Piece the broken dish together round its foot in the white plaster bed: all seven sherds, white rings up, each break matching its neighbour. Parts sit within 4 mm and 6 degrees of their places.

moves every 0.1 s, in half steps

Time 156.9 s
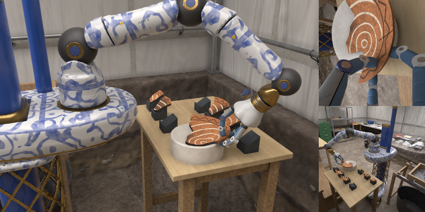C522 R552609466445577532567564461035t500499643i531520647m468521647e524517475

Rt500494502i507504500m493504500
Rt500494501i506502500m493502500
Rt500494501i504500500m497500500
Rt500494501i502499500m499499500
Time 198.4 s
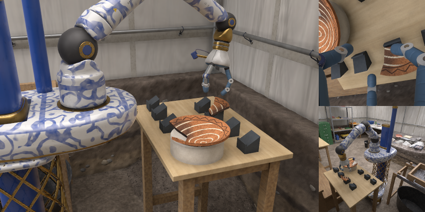C522 R553594529480596479564529571070t500457646i537522646m463521646e499495516

R569524545515570481500
R557532537512560481500
R544538527508546485500
R530534521506532489500
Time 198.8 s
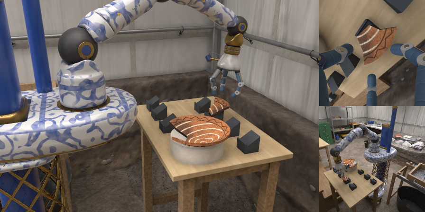C522 R566600538486599494591515538070t500457646i537522646m463521646e505504517

R521526513503520492500
R510512505502510496500
hold
hold
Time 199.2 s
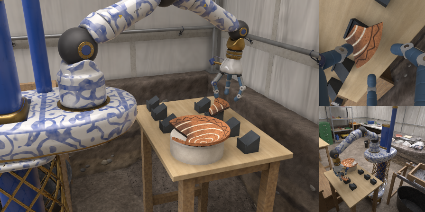C522 R569604540489599497595511529070t500457646i537522646m463521646e506506517

hold
R503512500498500504500t500505500i496497500m504498500
R504524502497500508500i492495500
R506532503497500511500i495497500m504498500
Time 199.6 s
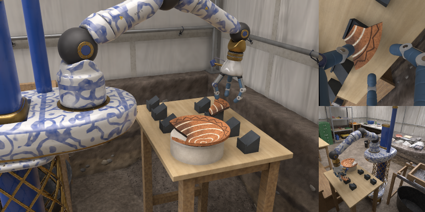C522 R569606540486599496595514529064t500460646i535520646m465520647e508510518

R503532503498500513500t500505500i496498500m504498500
R492528497497500511500i497498500m504498500
R480522494498500507500t500504500m504497500
R478512494500498503500i497498500m503498500
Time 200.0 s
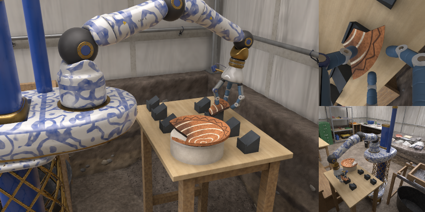C522 R567612539478597494593522528054t500465646i530517646m469518647e511517518

R482506495t500507499i491495498m509495498
R487502495t500501500i498499500m502499500
R492500497i501501500m499500500
Ri504503501
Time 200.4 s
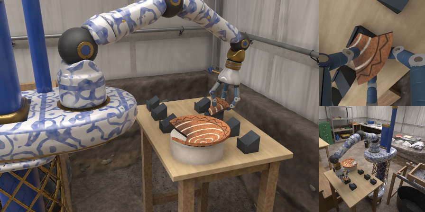C522 R564613538478597494593523529046t500468646i526515646m473516646e510515518

Ri503502501
hold
hold
hold
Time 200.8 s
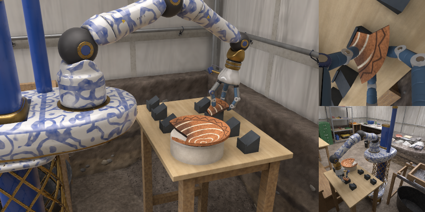C522 R564613539478597494593523529051t500467646i529517647m471517646e510515518

Rt500504502
Rt500506501
Rt500510498
Rt500512496
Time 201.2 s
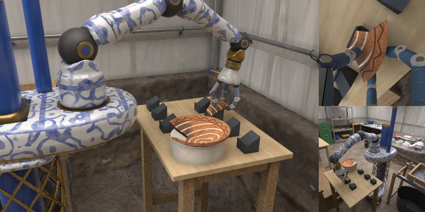C522 R564613538478597494593523529047t500473647i529517647m471516646e510515518

Rt500512497
Rt500509498
Rt500509498
Rt500509497
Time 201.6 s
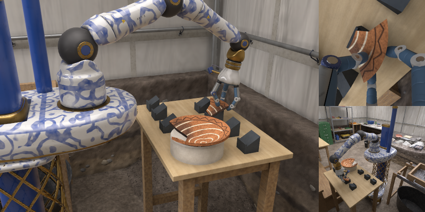C522 R564613538478597494593523529038t500486643i529517647m471516646e510515518

Rt500509497
Rt500509497
Rt500508497
Rt500508498
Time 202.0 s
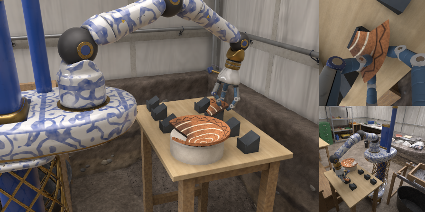C522 R564613538478597494593523529033t500493642i529517647m471516646e510514518

Rt500508497
R503498500t500508497
R503494500
R503490500i500499500m501499500
